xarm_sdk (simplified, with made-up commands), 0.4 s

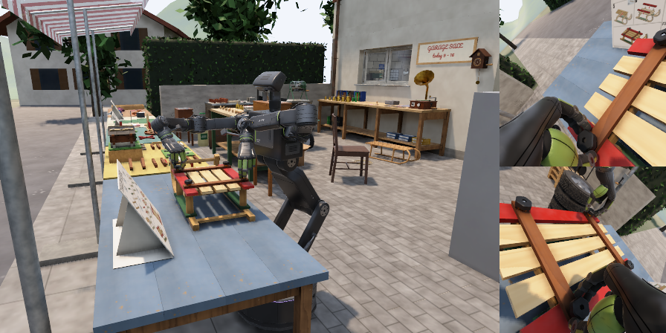R 582 -54 178, 1 0 -100, -26 97 0, 28, tips 15 24 124, 24 67 126, 6 67 126, -10 40 66, -21 39 59. L 418 250 181, 0 -2 -100, -59 -81 2, 30, tips 16 -25 124, 24 -68 126, 6 -72 125, -10 -40 66, -21 -39 60. Base. Camera 1257 1432 592, -58 -78 -25, -80 60 0
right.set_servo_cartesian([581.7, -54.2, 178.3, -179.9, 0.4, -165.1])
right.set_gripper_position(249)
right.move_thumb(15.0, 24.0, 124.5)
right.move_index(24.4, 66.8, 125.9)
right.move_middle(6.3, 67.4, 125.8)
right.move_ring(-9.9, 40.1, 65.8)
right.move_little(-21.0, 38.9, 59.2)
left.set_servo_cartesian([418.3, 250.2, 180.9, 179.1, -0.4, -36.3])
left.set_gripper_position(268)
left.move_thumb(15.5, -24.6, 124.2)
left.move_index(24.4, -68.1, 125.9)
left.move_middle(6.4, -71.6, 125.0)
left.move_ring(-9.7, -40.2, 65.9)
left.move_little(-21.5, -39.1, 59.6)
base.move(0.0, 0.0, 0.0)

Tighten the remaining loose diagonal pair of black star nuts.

right.set_servo_cartesian([582.3, -55.2, 178.2, -179.8, 0.5, -167.7])
right.set_gripper_position(85)
right.move_thumb(18.9, 61.3, 109.2)
right.move_index(21.6, 47.5, 118.6)
right.move_middle(5.4, 49.8, 117.7)
right.move_ring(-9.9, 40.1, 62.8)
right.move_little(-20.1, 38.9, 56.1)
left.set_servo_cartesian([418.4, 249.7, 180.6, 179.0, -0.4, -38.8])
left.set_gripper_position(92)
left.move_thumb(17.4, -52.9, 114.3)
left.move_index(21.6, -50.6, 120.7)
left.move_middle(5.4, -56.9, 120.0)
left.move_ring(-9.7, -40.2, 62.9)
left.move_little(-20.5, -39.1, 56.6)
